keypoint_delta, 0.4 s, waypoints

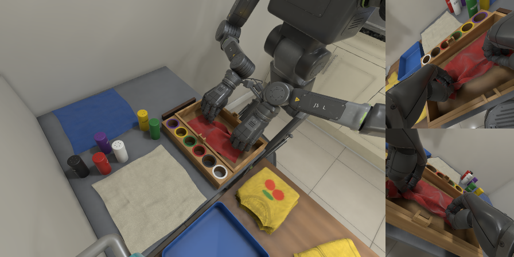R 125 579 517, -12 98 -17, -75 -20 -63, 0, tips 18 53 119, 23 60 126, 4 54 124, -13 53 122, -28 54 109. L 215 578 412, 7 99 13, 76 -14 64, 0, tips 18 -49 120, 23 -61 126, 4 -56 124, -12 -54 122, -27 -55 109. Base. Camera 608, 6 78 62, 100 -8 0

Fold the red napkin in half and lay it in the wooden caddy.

R500500500t502517490i498481492m501494497r500500500l500500500 L500500500t501480489i497520492m500505498r500500500l500500500 B500500500
